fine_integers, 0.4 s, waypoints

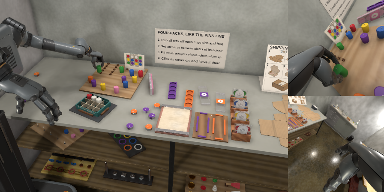R 494 -340 1377, 0 0 -100, 100 0 0, 96, tips 17 -13 122, 29 106 123, 6 107 125, -18 107 121. L 259 733 910, -1 1 -100, -63 -78 0, 17, tips 16 -22 124, 25 -67 125, 6 -44 66, -13 -41 58. Base. Camera 935 -901 1883, -17 79 -58, 98 19 -3
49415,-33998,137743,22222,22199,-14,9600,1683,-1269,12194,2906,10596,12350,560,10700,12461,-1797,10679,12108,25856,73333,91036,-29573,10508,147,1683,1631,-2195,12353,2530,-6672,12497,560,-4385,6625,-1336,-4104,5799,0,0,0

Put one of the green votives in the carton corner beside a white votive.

49432,-34025,137671,22222,22204,-5,9600,1682,-1267,12195,2905,10593,12350,560,10697,12462,-1797,10676,12109,29559,64686,92840,-28892,12247,75,230,1869,-3386,12145,2437,-5761,12248,560,-4386,6349,-1329,-4154,5745,0,1,4
